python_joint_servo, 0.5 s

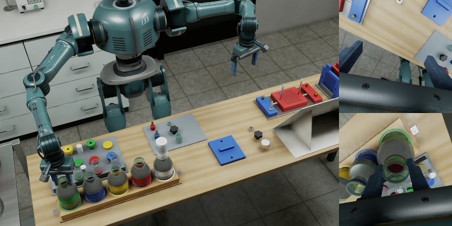R joints 82 44 -89 49 89 -83 25, 585 -423 970, 0 0 -100, -34 -94 0, 41. L joints 105 84 -91 110 -83 102 -136, 372 420 1119, 1 0 -100, 29 -96 1, 110. Torso joints 469. Base. Camera 1576 -302 2169, -69 22 -69, 33 94 -3
right.servo_j([1.439, 0.764, -1.549, 0.851, 1.548, -1.455, 0.431])
right.gripper.move(0.041)
left.servo_j([1.841, 1.467, -1.589, 1.924, -1.457, 1.786, -2.376])
left.gripper.move(0.110)
torso.move(0.469)
base.move(0.000, 0.000, 0.000)

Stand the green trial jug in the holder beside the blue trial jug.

right.servo_j([1.417, 0.762, -1.544, 0.850, 1.542, -1.435, 0.432])
right.gripper.move(0.032)
left.servo_j([1.841, 1.469, -1.589, 1.925, -1.457, 1.785, -2.377])
